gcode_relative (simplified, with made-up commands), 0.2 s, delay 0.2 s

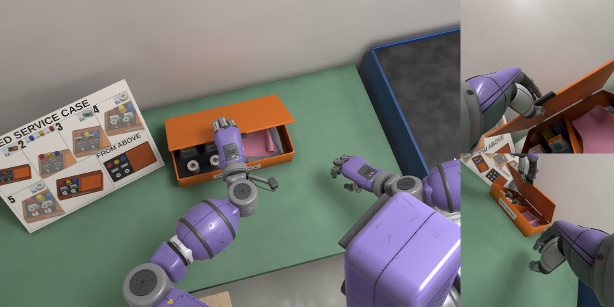R 399 -171 91, 24 9 -97, 91 33 26, 27, tips 15 26 124, 21 68 125, 4 68 125, -13 68 122. L 605 74 188, 68 -9 -73, -72 10 -69, 22, tips 15 -28 125, 21 -64 125, 4 -65 125, -13 -66 122. Base. Camera 69 255 1300, 39 -13 -91, -38 -93 -3

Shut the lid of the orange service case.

T1 G91 G1 X0.0 Y0.0 Z0.0 A0.0 B0.0 C0.0 S26.6
T2 G91 G1 X-14.4 Y0.4 Z-15.4 A-0.4 B-3.1 C0.0 S19.2
